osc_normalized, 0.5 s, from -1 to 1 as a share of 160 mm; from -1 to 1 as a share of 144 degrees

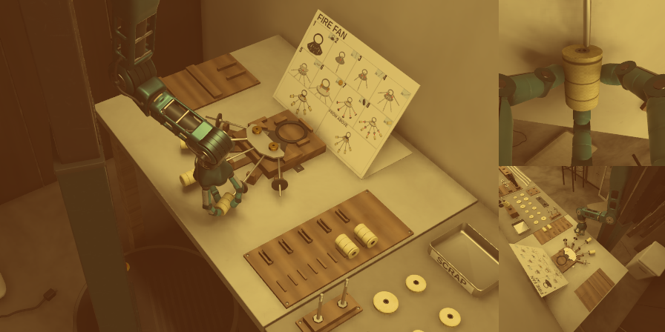R 202 -110 46, 17 -16 -97, 25 -95 20, 34, tips 0 -25 152, 22 13 152, -22 13 152. Base. Camera -49 -1200 1324, 20 67 -71, 96 -27 1

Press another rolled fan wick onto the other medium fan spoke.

[0.051, 0.053, -0.004, 0.000, 0.000, 0.000, 0.74, 0.000, 0.000, 0.000, 0.000, 0.000, 0.000, 0.000, 0.000, 0.000, 0.000, 0.000, 0.000]
